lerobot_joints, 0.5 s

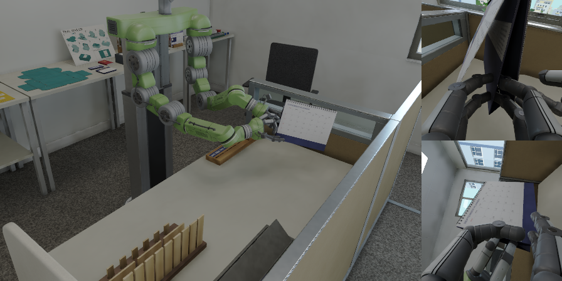R joints -3 1 62 30 113 -69 101, 677 44 281, 48 87 9, 18 0 -98, 30, tips 18 29 101, 18 74 147, -18 74 147, -18 -16 146. L joints -23 -8 49 82 118 81 -72, 657 116 241, 86 27 -42, 34 -94 9, 0, tips 18 7 146, 18 -3 143, -18 -6 144, -18 5 146. Torso joints 651. Base. Camera 1270 -1231 939, -53 70 -48, 78 62 4
{"right_j1.pos": -2.7, "right_j2.pos": 1.1, "right_j3.pos": 62.2, "right_j4.pos": 30.5, "right_j5.pos": 112.5, "right_j6.pos": -68.6, "right_j7.pos": 100.9, "right_grip.pos": 24, "right_thumb_x.pos": 18.4, "right_thumb_y.pos": 28.7, "right_thumb_z.pos": 100.7, "right_index_x.pos": 18.4, "right_index_y.pos": 74.4, "right_index_z.pos": 146.6, "right_middle_x.pos": -18.4, "right_middle_y.pos": 74.1, "right_middle_z.pos": 146.5, "right_ring_x.pos": -18.4, "right_ring_y.pos": -16.2, "right_ring_z.pos": 146.4, "left_j1.pos": -22.7, "left_j2.pos": -8.4, "left_j3.pos": 48.7, "left_j4.pos": 81.9, "left_j5.pos": 117.7, "left_j6.pos": 81.4, "left_j7.pos": -71.6, "left_grip.pos": 0, "left_thumb_x.pos": 18.3, "left_thumb_y.pos": 7.4, "left_thumb_z.pos": 145.7, "left_index_x.pos": 18.4, "left_index_y.pos": -3.1, "left_index_z.pos": 143.4, "left_middle_x.pos": -18.4, "left_middle_y.pos": -5.9, "left_middle_z.pos": 144.3, "left_ring_x.pos": -18.4, "left_ring_y.pos": 4.8, "left_ring_z.pos": 145.7, "t1.pos": 651.4, "forward.pos": 0.0, "left.pos": 0.0, "turn_left.pos": 0.0}

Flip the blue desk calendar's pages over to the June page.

{"right_j1.pos": -2.7, "right_j2.pos": 1.8, "right_j3.pos": 61.1, "right_j4.pos": 30.6, "right_j5.pos": 113.7, "right_j6.pos": -69.5, "right_j7.pos": 99.4, "right_grip.pos": 23, "right_thumb_x.pos": 18.4, "right_thumb_y.pos": 28.7, "right_thumb_z.pos": 102.9, "right_index_x.pos": 18.4, "right_index_y.pos": 74.1, "right_index_z.pos": 146.0, "right_middle_x.pos": -18.4, "right_middle_y.pos": 74.3, "right_middle_z.pos": 146.1, "right_ring_x.pos": -18.4, "right_ring_y.pos": -16.1, "right_ring_z.pos": 146.4, "left_j1.pos": -22.8, "left_j2.pos": -8.5, "left_j3.pos": 48.5, "left_j4.pos": 82.0, "left_j5.pos": 117.5, "left_j6.pos": 81.0, "left_j7.pos": -71.3, "left_grip.pos": 0, "left_thumb_x.pos": 18.5, "left_thumb_y.pos": -20.4, "left_thumb_z.pos": 125.9, "left_index_x.pos": 17.4, "left_index_y.pos": 22.9, "left_index_z.pos": 127.4, "left_middle_x.pos": -19.4, "left_middle_y.pos": 26.3, "left_middle_z.pos": 123.8, "left_ring_x.pos": -19.4, "left_ring_y.pos": -31.1, "left_ring_z.pos": 118.8, "t1.pos": 651.5, "forward.pos": -0.1, "left.pos": -0.2, "turn_left.pos": 0.0}
